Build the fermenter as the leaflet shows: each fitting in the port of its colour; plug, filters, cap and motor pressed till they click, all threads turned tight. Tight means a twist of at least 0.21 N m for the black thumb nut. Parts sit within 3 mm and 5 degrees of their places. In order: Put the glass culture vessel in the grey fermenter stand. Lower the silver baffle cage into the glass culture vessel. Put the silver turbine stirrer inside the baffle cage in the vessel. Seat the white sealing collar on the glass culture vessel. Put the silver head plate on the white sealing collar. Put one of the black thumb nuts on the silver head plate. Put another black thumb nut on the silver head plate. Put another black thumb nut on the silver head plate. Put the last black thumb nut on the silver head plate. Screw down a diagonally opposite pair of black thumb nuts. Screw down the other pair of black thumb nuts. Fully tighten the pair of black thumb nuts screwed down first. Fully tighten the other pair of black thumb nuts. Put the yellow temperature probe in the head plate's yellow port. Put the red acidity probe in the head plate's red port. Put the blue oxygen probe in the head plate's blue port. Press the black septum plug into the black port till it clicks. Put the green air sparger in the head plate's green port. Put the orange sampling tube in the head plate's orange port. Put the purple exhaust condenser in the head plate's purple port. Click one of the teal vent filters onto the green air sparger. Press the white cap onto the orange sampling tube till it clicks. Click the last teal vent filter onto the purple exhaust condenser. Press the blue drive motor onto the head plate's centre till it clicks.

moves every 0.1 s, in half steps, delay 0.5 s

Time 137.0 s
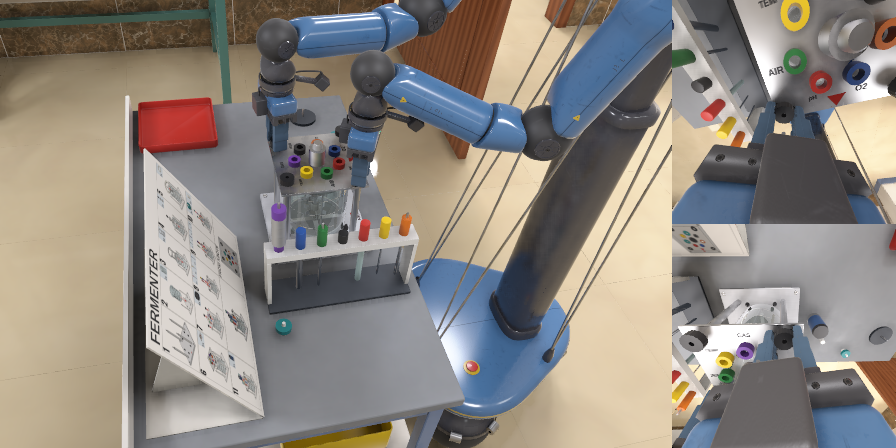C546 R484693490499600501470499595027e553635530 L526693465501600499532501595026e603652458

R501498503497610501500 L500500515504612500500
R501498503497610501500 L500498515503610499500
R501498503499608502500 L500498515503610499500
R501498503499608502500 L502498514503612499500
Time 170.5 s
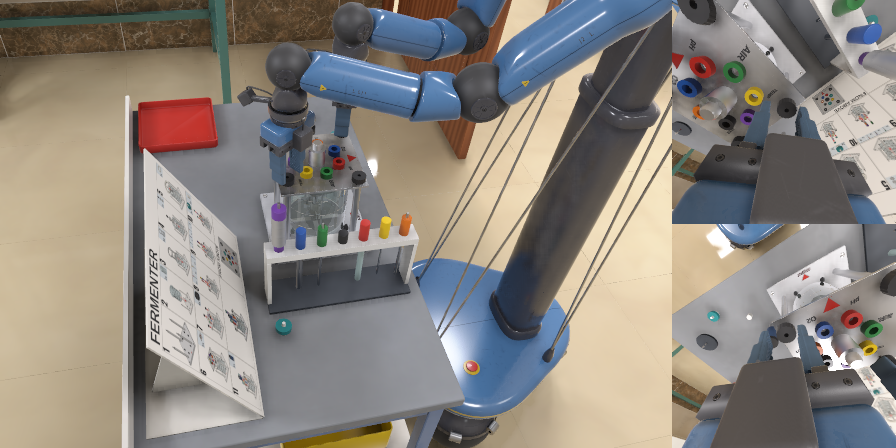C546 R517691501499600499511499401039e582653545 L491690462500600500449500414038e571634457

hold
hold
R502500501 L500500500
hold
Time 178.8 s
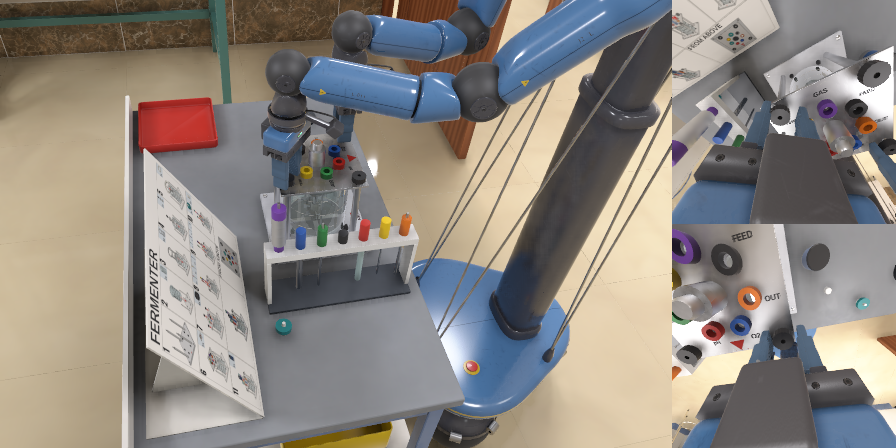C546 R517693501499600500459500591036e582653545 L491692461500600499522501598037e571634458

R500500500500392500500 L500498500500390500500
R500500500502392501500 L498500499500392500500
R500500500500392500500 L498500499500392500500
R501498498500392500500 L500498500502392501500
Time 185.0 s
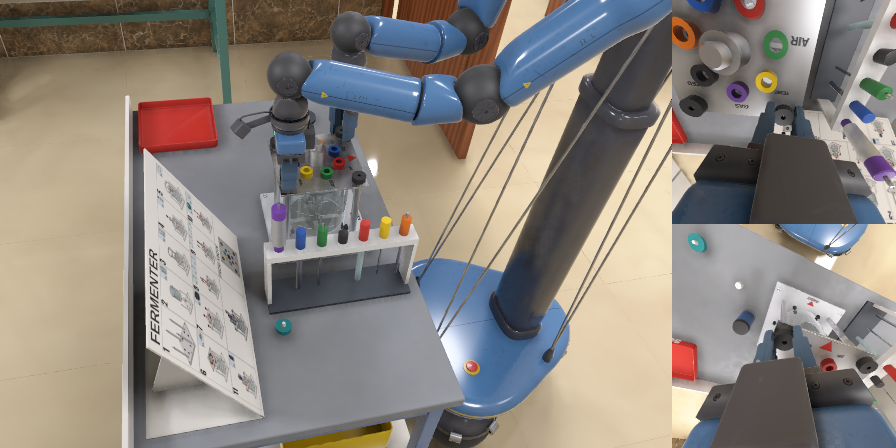C546 R518693501501600500571500430027e582652544 L492693460500600499516499401026e571635457

hold
R499498502500500500510 L500500500500500500510
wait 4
R502500501
hold
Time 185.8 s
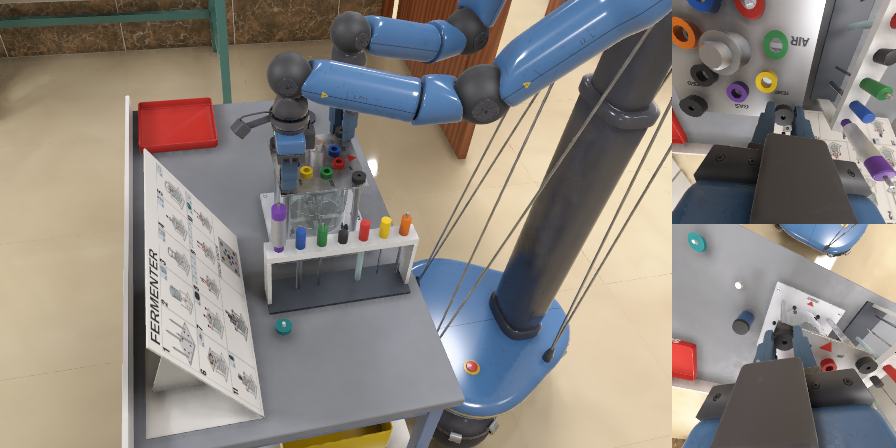C546 R518693501501600500572500430027e582652544 L492693460500600500516500401026e571635457

R503500499500484500500 L500498504502486501500
R501500498500460500500 L499498508502460501500
R500500500500432500500 L499498508500432500500
R499500502500408500500 L498498505500408500500
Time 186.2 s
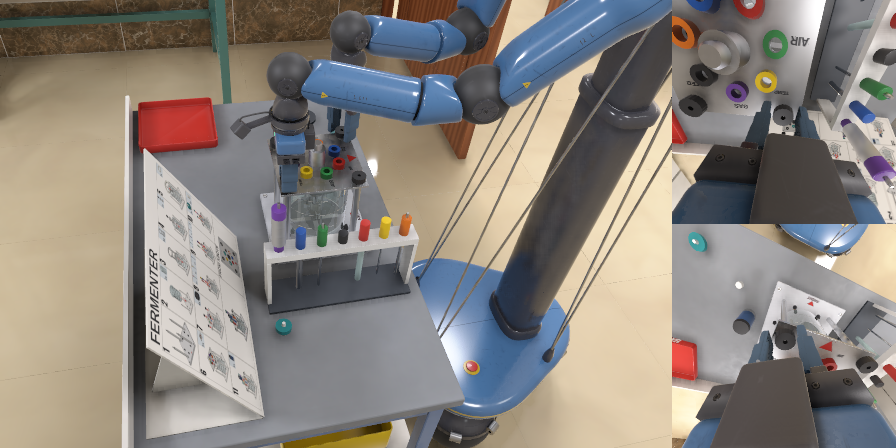C546 R517693501501600500572500430037e582652544 L492693460500600499516499401036e571635457

R500500500500396500500 L499500502500396500500
R500498500500392500500 L500500500500392500500
R500498500500390500500 L500500500500390500500
R502500501500390500500 L500498500500390500500
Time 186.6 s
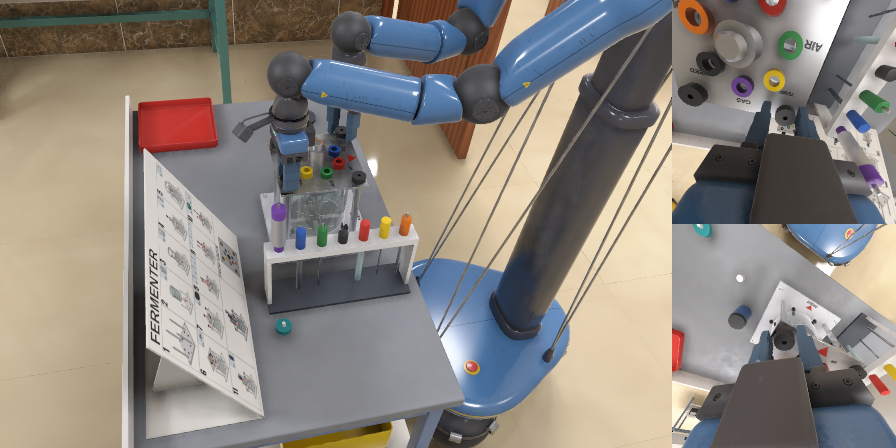C546 R518693501501600501589500454037e582652544 L491693461500600500544500410036e571635457

R502500501500392500500 L502498501500392500500
R500498500498392499500 L502500501500392500500
R500498500500390500500 L500500500500392500500
R500500500500392500500 L500500500500392500500
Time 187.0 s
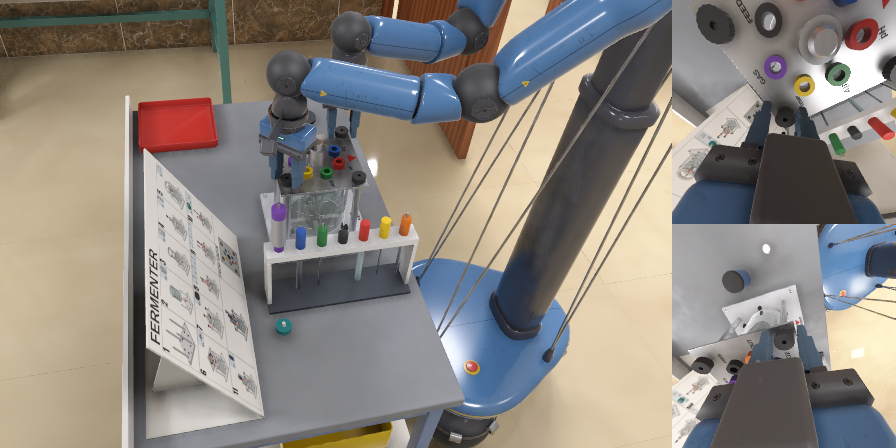C546 R517693501500600501597500524037e582653544 L491693462500600500592500461036e571635458

R500500500500392500500 L501500498500390500500
R500500500500392500500 L501500498500390500500
R502500501500392500500 L502498501500392500500
R502500501500390500500 L502498501500392500500
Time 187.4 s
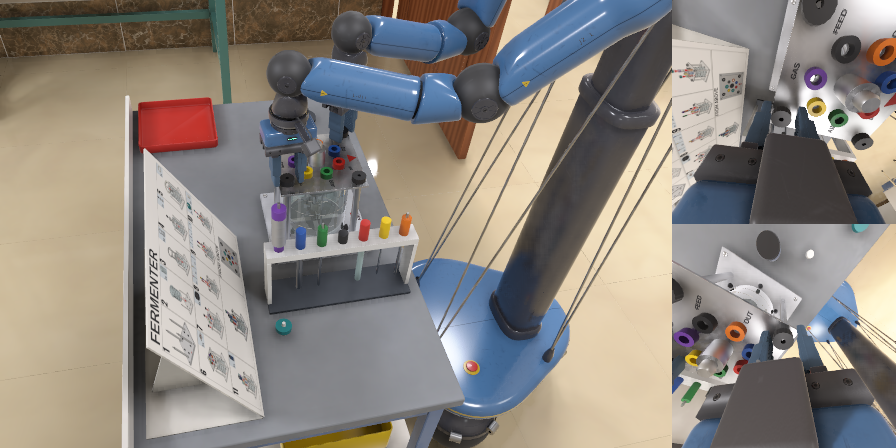C546 R517693501500600500548500588037e582653544 L491693462500600500591500542036e571635458

R500498500500390500500 L502498501500392500500
R500498500500392500500 L502498501500392500500
R502498501500392500500 L501500503502392501500
R502500501500392500500 L499500502502390501500
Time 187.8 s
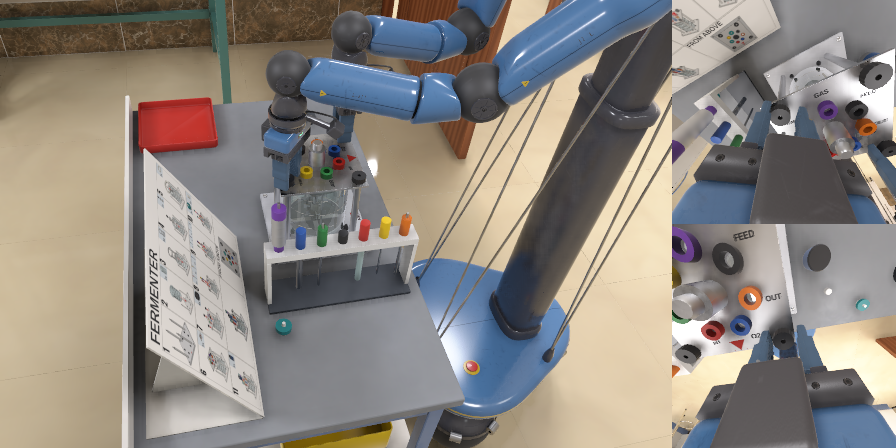C546 R517693501500600500458500591037e582653545 L491693461500600499520501598037e571635458

R500500500500392500500 L500500500500392500500
R500500500500390500500 L500498500500392500500
R500500500499392502500 L500498500500392500500
R500500500499392502500 L500500500500390500500
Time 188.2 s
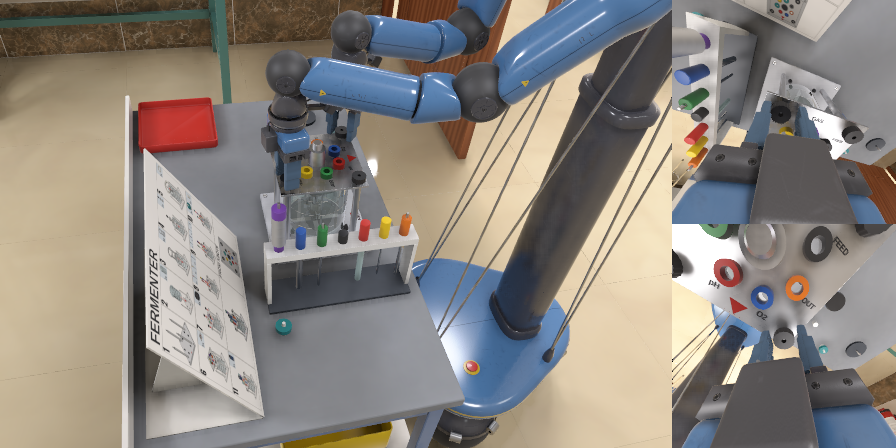C546 R517693501500600499404500529037e582653545 L491693462500600500441500581036e571635458

R502498501500392500500 L502500501500390500500
R502498501500390500500 L502498501500392500500
R501500498500390500500 L500498500500392500500
R500500500500392500500 L500500500500392500500
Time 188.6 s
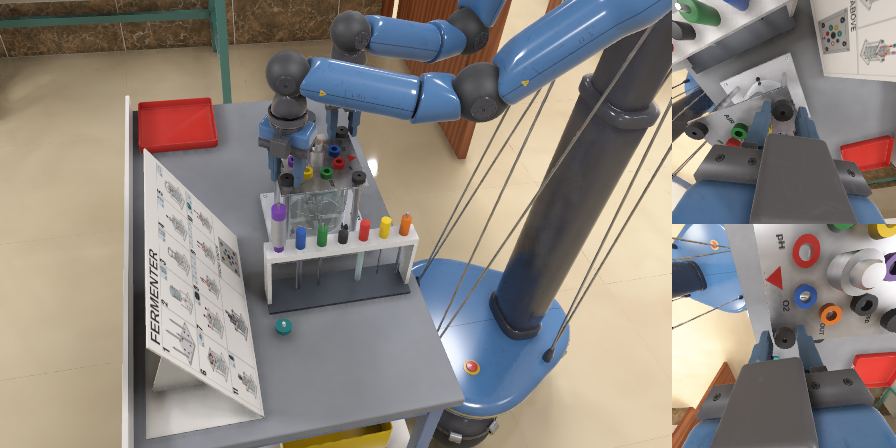C546 R517693501500600499414500449037e582653545 L491693462500600500401500511036e571634458

R500500500500404500500 L500500500500404500500
R500500500499426502500 L500500500500424500500
R500498500499452502500 L502500501500452500500
R502498501500480500500 L504500502500480500500
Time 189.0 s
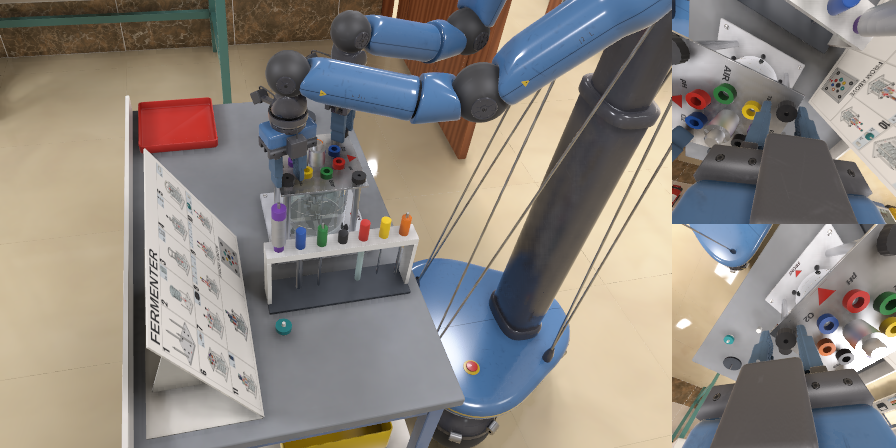C546 R518693501501600500470500405037e582653545 L491692462500600500419501442036e571634458

hold
L502498501
hold
hold
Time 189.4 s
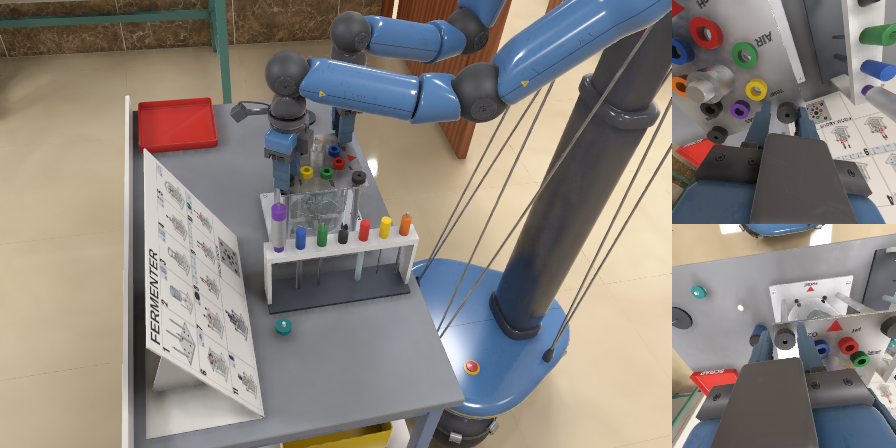C546 R517693501500600500537500407037e582653544 L491693461500600500474500404037e571634457

hold
R500498500
hold
hold
R500500500500500500464 L501500503500500500463
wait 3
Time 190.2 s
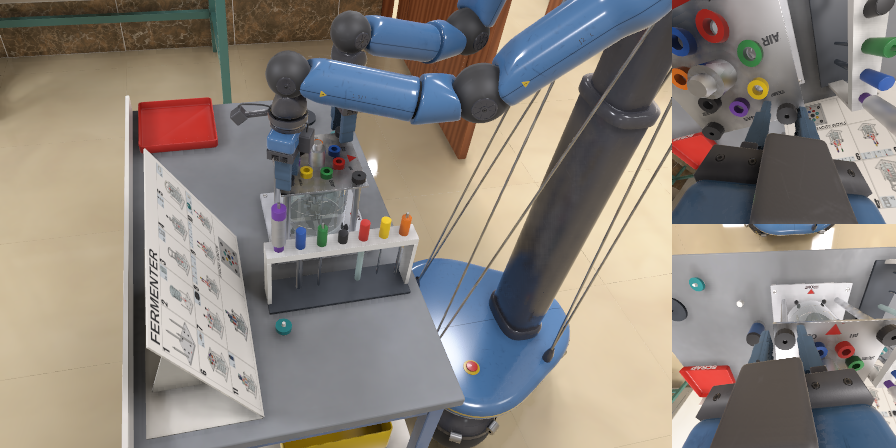C546 R517693501501600500538500408037e582653544 L491693461500600500475500403037e571635457

hold
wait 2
R501498503500516500500 L502498510502516501500
R501498503500540500500 L502498510502542501500
R501498503500568500500 L502498510502570501500
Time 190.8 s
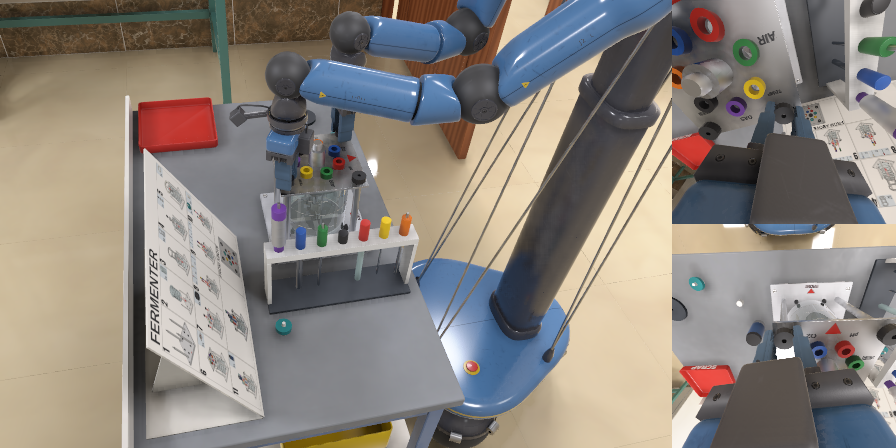C546 R517693501501600500538500408027e582652544 L491693460500600500476500403027e571634457

R503498503500592500500 L502498510501594498500
R503498503500606500500 L502498510501606498500
R502498501500608500500 L502500510502610501500
R502498501500608500500 L502498510502612501500
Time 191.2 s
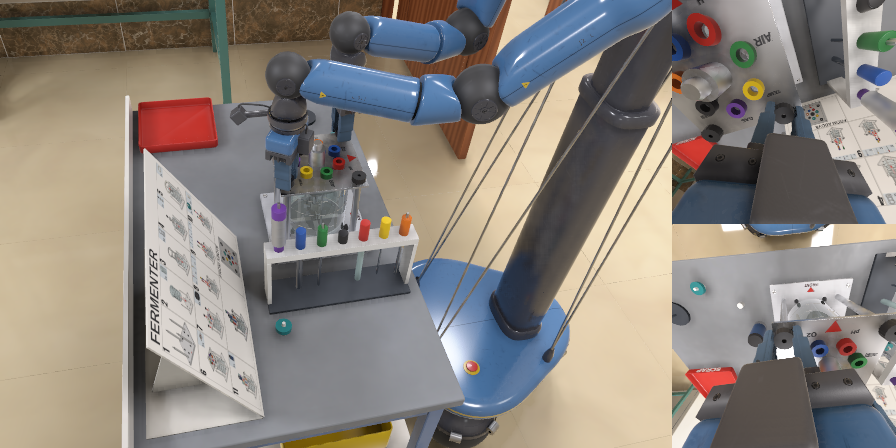C546 R517693501501600500524500403027e582652544 L491693460500600500462500408027e571635457

R502498501500608500500 L502498510503610499500
R502498501500610500500 L500498509503610499500
R502498501500610500500 L501498507503612499500
R502498501500608500500 L499498506502610501500
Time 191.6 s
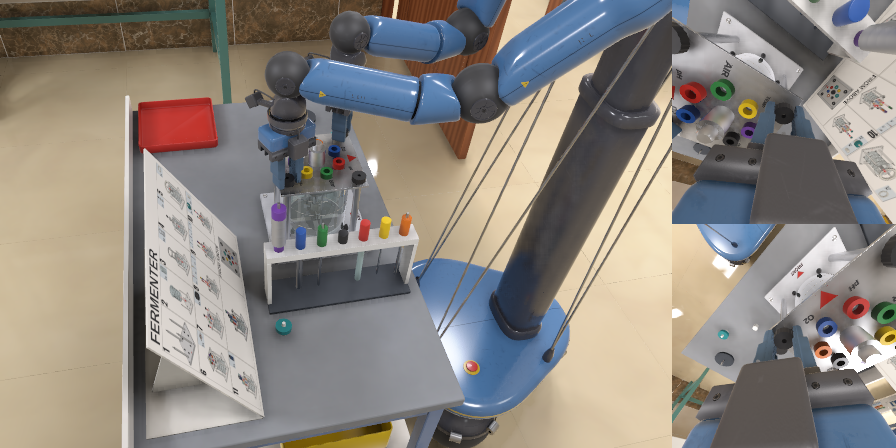C546 R517693501501600500460500408027e582653544 L491693461500600499414500450027e571634457

R502498501500608500500 L498498505502610501500
R502498501500608500500 L498498505500610500500
R500498500500608500500 L497498507500612500500
R500498500500608500500 L497498507500612500500
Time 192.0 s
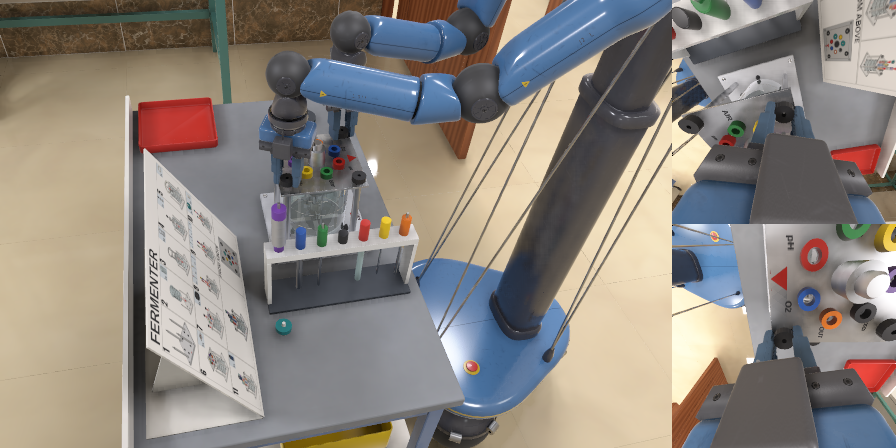C546 R517693501500600500405500469027e582653544 L491693461500600500405500530026e571635457

R500498500500610500500 L496498509502612501500
R499498502500610500500 L496498509502610501500
R499498502500608500500 L495498511500610500500
R499498502500608500500 L495498511500612500500
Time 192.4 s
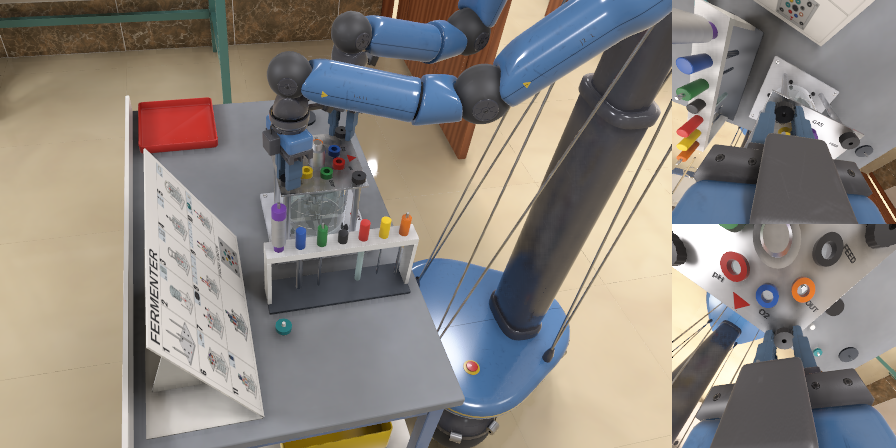C546 R517693501500600500418500557027e582653544 L492693461500600499468501595026e571635457

R499498502500608500500 L496498514502612501500
R499498502500610500500 L496498514502612501500
R499498502500610500500 L498498514503612499500
R499498502500608500500 L498498514503612499500
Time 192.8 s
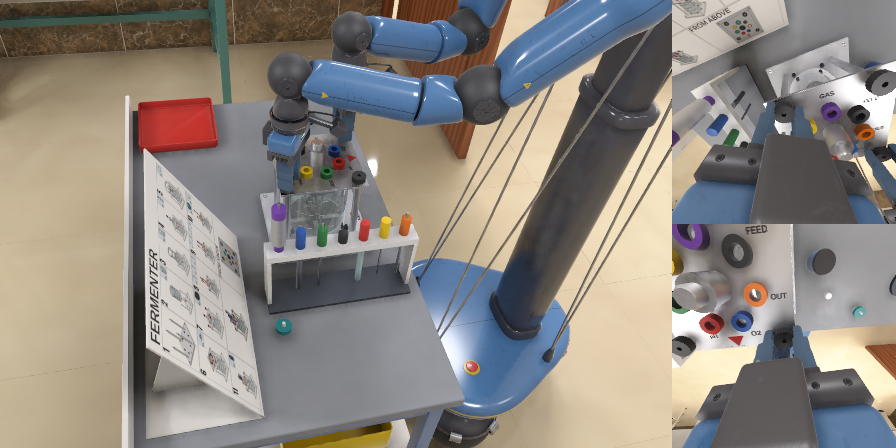C546 R518693501500600500478500597027e582653544 L492693460500600499539501592026e572635457

R498498504500608500500 L500498515503612499500
R498498504500610500500 L500498515503612499500
R500498504500610500500 L502498516503610499500
R500498504500610500500 L502498516503610499500
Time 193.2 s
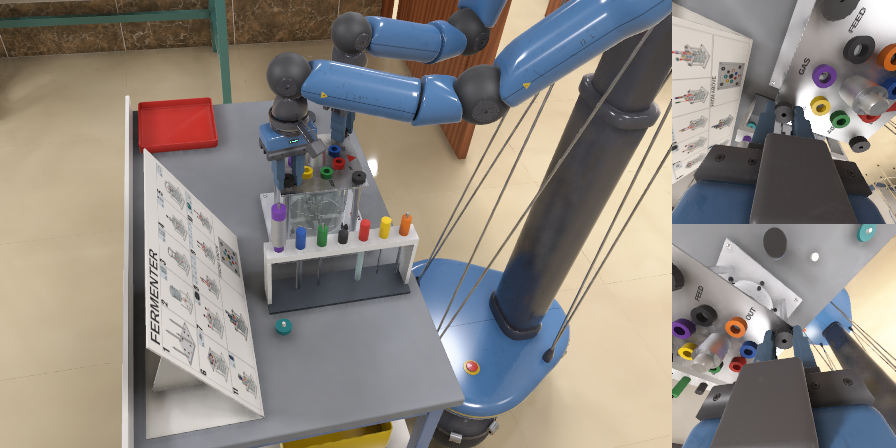C546 R518693501500600500557500582027e582653544 L491693460500600498594501533026e571635457

R500498504500608500500 L504498515503610499500
R500498504500594500500 L504498515503598499500
R500498504500576500500 L505498513503578497500
R500498504500548500500 L505498513502550496500
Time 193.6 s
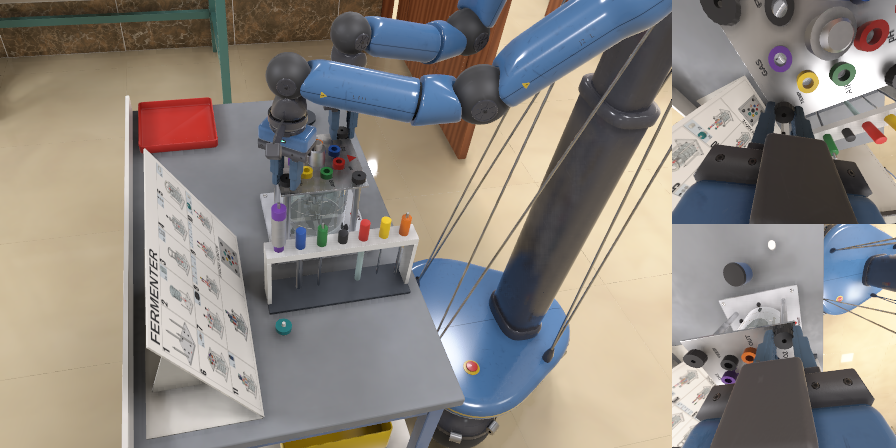C546 R517693500500600500600500502027e582653544 L491693460499600499582500443026e571635457

R502498505500520500500 L505498513501522498500
hold
hold
L503498503500500500500
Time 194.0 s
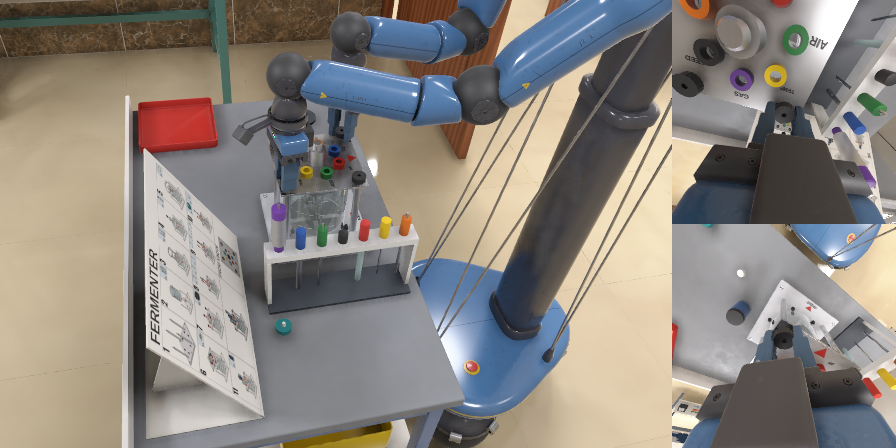C546 R517693500500600500577500436027e582653544 L490693460499600499525500403026e571635457

hold
hold
R502498505 L502498505
L501498503
hold
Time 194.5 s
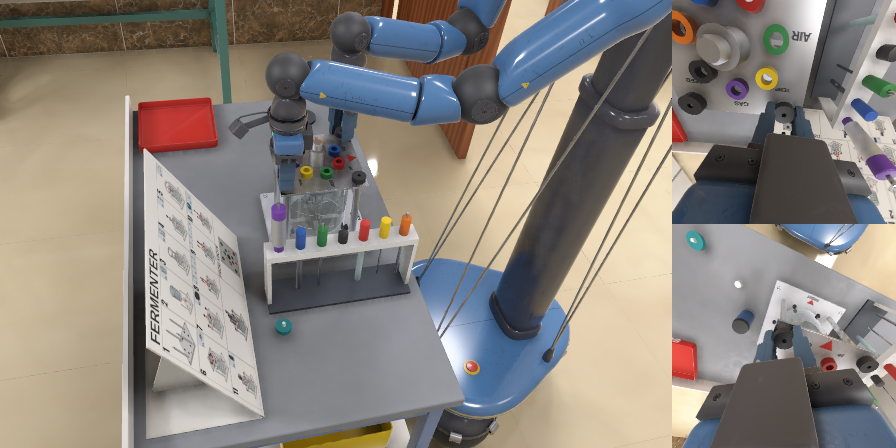C546 R517693500500600500571500430027e582653544 L490693460499600499516500401026e571635457

hold
hold
hold
hold
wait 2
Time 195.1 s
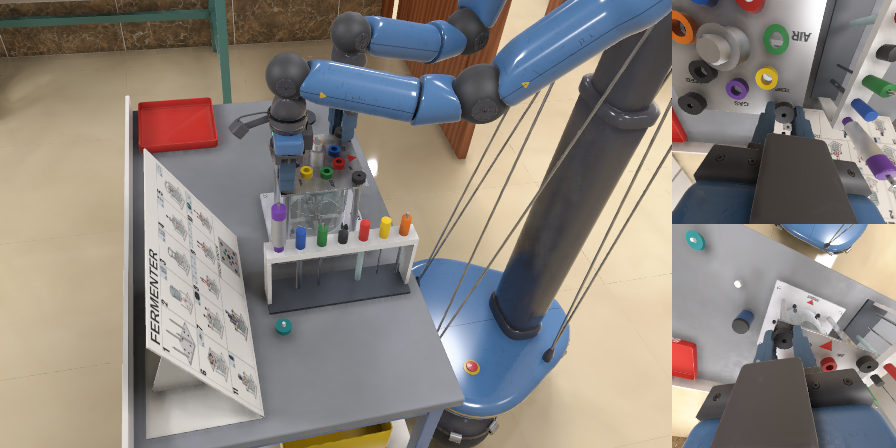C546 R517693500500600500571500430027e582653544 L490693460499600499516500401026e571635457

hold
R503498503501500498510 L501498503500500500510
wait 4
R501500503500498500500
R500500500500486500500 L502500501501486498500
R500500500500462500500 L504500506503462499500
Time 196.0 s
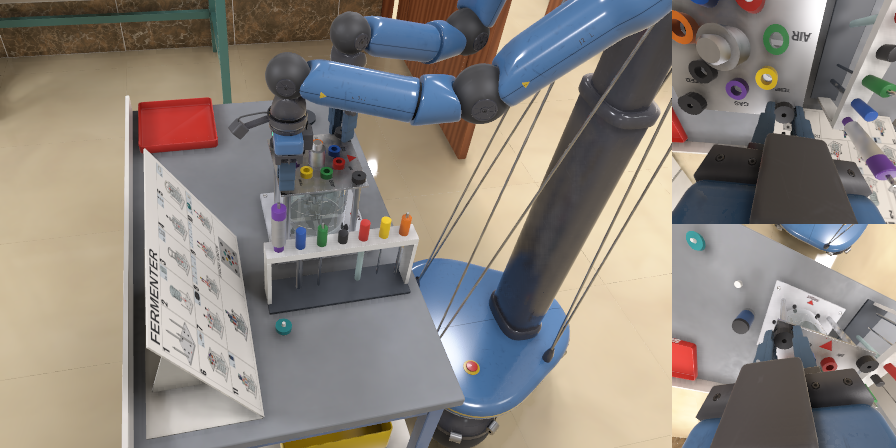C546 R517693500500600500571500430027e582653544 L490693460499600500516500401030e571635457

R500500500500434500500 L503500508502436501500
R500500500500410500500 L503500503500410500500
R500498500500396500500 L501500503500396500500
R500498500500392500500 L501498503500392500500
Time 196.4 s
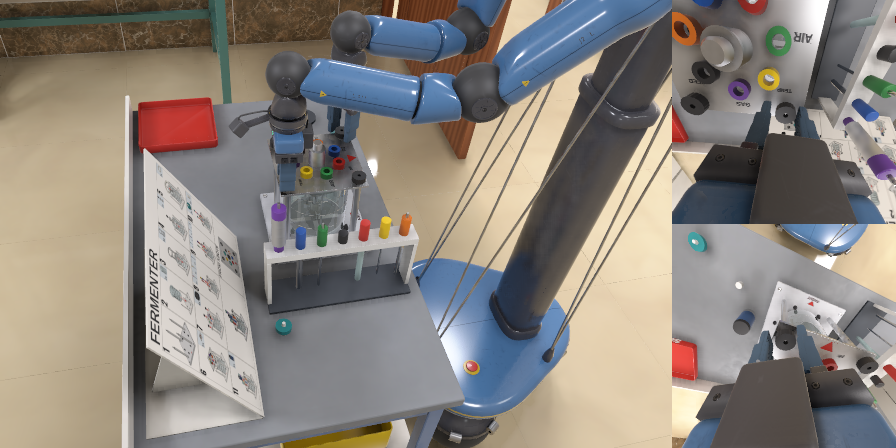C546 R517693501500600500574500433037e582653544 L491693461500600500520500402036e571634457

R500498500500392500500 L500498500500392500500
R500500500500392500500 L500500500500392500500
R500500500500390500500 L500500500500392500500
R502500501500390500500 L500500500500390500500
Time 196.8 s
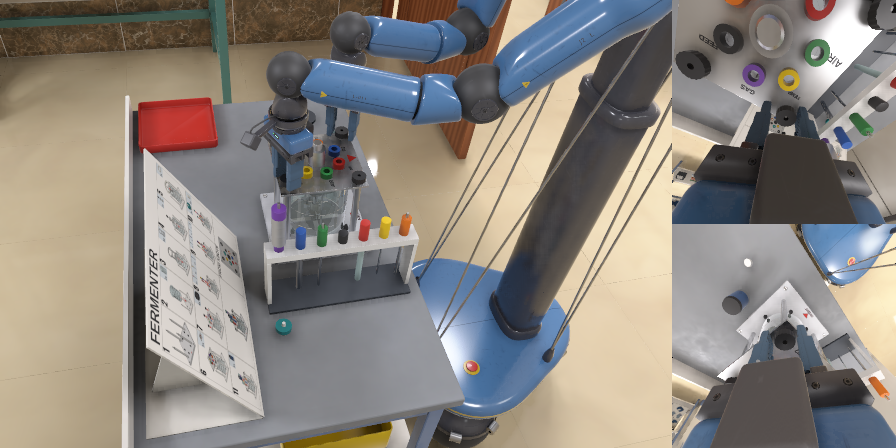C546 R517693501500600500600500490037e582653544 L491693462499600500574500433036e571635458

R502500501500392500500 L500500500500392500500
R500500500500392500500 L502498501500392500500
R500498500500392500500 L502498501500392500500
R500498500500392500500 L500500500500392500500
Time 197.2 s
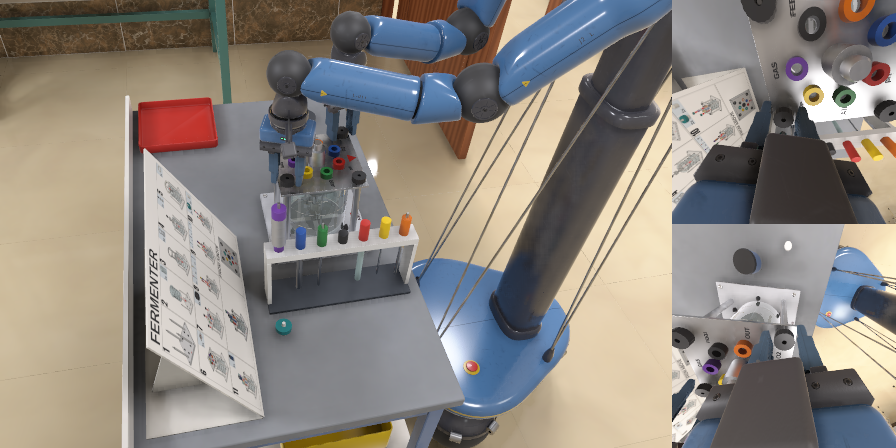C546 R517693501500600500574500568037e582653544 L491693462500600500600500510036e571635458

R500500500500392500500 L501500498500392500500
R502500501500390500500 L503500499500390500500
R502498501500392500500 L504500502502390501500
R502498501500392500500 L503498503502392501500
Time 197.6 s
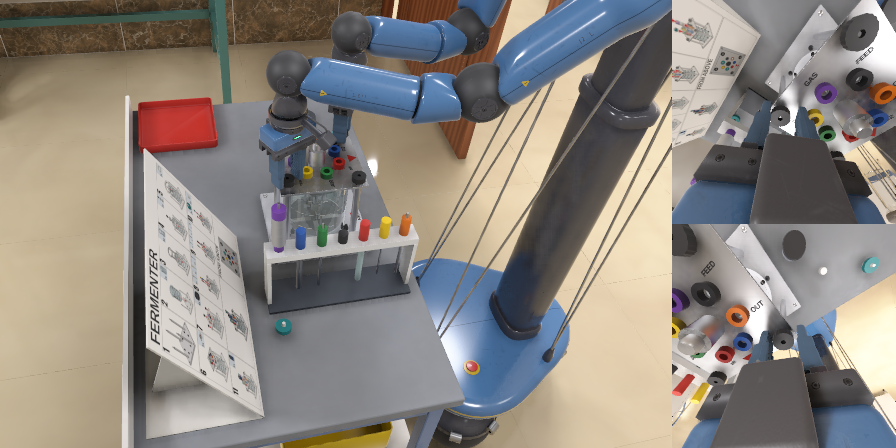C546 R517693501500600500510500599037e582653544 L491693462500600499568501574036e571635458

R502498501500392500500 L501498503500392500500
R500500500500392500500 L501500503500392500500
R500500500500392500500 L500500500500392500500
R500500500500390500500 L500500500502390501500
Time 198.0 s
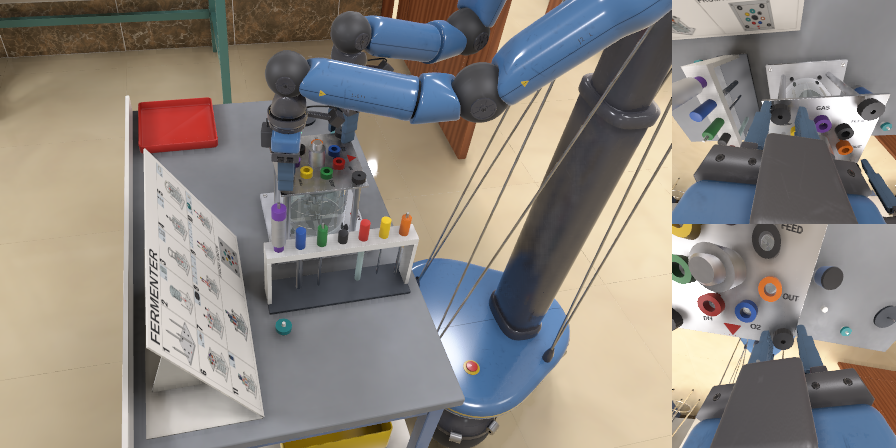C546 R517693501500600500426500567037e582653545 L491693461500600499481500598037e571635458

R500500500500390500500 L500498500502390501500
R501498498500392500500 L500498500500392500500
R503498499500392500500 L500498500500392500500
R502500501499392502500 L500500500500392500500
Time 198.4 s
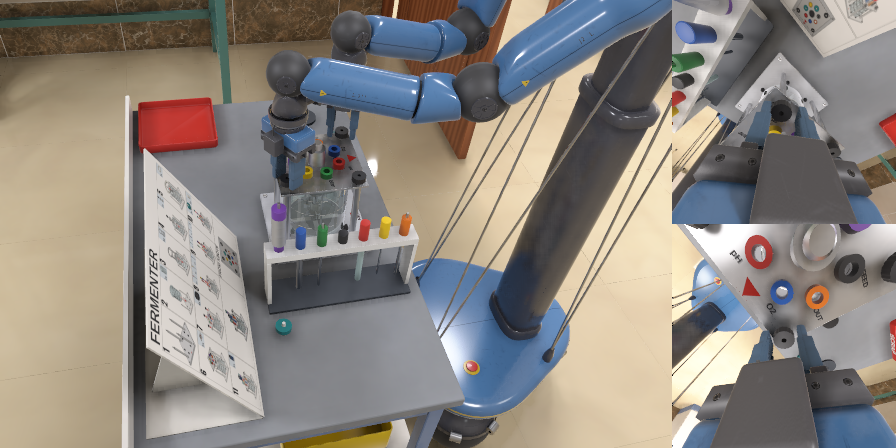C546 R517693501500600500400500490037e582653544 L491693462500600500415501552036e571634458

R499500502499392502500 L500500500500392500500
R500500500500390500500 L500500500500390500500
R500500500500402500500 L500498500500402500500
R500500500500422500500 L503500499500424500500
